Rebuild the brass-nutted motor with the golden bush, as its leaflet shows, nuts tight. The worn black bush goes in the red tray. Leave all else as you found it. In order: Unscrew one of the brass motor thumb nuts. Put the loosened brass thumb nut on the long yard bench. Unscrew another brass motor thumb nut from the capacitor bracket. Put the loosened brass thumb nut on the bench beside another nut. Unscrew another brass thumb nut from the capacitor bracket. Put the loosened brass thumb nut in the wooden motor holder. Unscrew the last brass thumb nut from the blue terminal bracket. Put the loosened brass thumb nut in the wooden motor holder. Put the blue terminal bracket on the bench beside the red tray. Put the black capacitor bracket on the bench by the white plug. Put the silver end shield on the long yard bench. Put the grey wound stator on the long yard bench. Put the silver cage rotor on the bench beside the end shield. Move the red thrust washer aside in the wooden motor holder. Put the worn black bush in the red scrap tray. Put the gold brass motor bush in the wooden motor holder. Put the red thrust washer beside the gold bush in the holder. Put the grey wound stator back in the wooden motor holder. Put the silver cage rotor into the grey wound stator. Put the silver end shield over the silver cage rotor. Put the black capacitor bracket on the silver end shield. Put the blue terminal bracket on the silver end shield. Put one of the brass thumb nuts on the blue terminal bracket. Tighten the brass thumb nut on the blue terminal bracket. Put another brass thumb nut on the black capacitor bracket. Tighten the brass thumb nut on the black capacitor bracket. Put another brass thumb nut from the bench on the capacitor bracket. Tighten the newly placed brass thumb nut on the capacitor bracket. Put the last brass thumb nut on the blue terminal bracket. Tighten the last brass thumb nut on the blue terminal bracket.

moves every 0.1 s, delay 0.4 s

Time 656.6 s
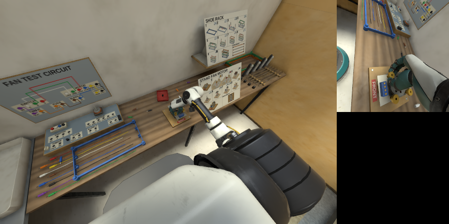C555 R515669362501600500402501520012t515535623i524562625m505561624r490540564l479539558e570625289 E471555

R498499499501532500500t504515495i499493498m499492497l500500498
Rt503510497i499495499m499494498r499501497l500500498
Rt503506498i499497499m500496498l500500498
Rt503504499i499498499m500497498
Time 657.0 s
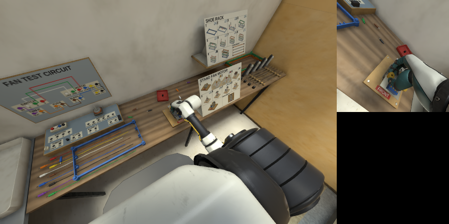C555 R515669361500600499443501582012t514534623i524561625m507561625r491540560l479539555e564632273 E471555

Rt502503500m500498499r500502499l500501499
Rt502505499i499497499m500496499
Rt502505499m500497499r500501500
R499499500500499500500t500501499i500499500m500499499r500499500
